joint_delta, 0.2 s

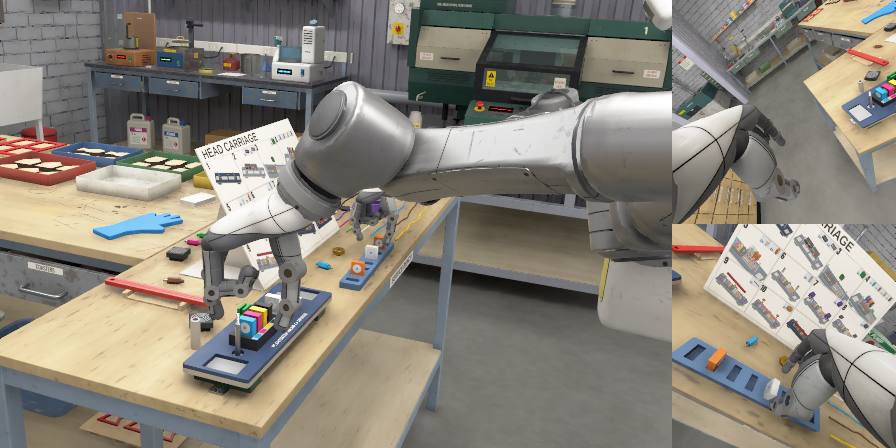R joints 67 70 -81 125 41 -62 80, 625 -233 61, 0 0 -100, 100 9 0, 26, tips 14 22 134, 16 80 135, 7 47 80, -11 43 71. L joints 74 128 -79 141 74 -49 57, 433 510 229, 0 0 -100, -97 -24 0, 37, tips 13 -14 134, 16 -88 136, 7 -47 80, -11 -43 71. Torso joints 686. Base. Camera 54 1060 551, 43 -85 -31, -88 -47 5

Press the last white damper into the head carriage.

R500499500500500499500500t500500500i500500500m500500500r500500500 L500500500500500500500499t500500500i500500500m500500500r500500500 B500500500
